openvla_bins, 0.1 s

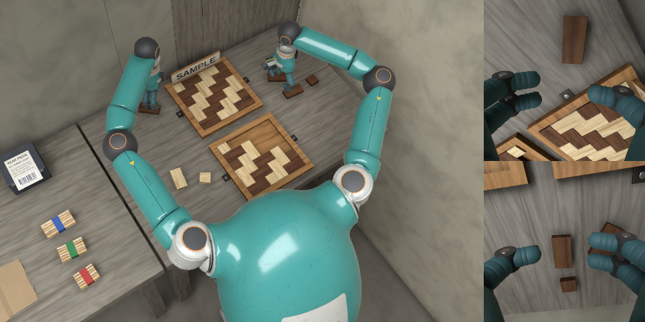R 130 -272 1653, -5 47 88, -49 -78 38, 44, tips 0 -31 130, 12 30 131, -12 30 131. L -285 -208 1597, -5 47 88, 12 -87 47, 44, tips 0 31 130, 12 -30 131, -12 -30 131. Base. Camera 1423, 5 -47 -88

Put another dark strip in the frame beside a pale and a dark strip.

133 131 138 128 128 128 90 128 128 128 128 128 128 128 128 128 124 130 136 128 128 128 89 128 128 128 128 128 128 128 128 128 128 128 128
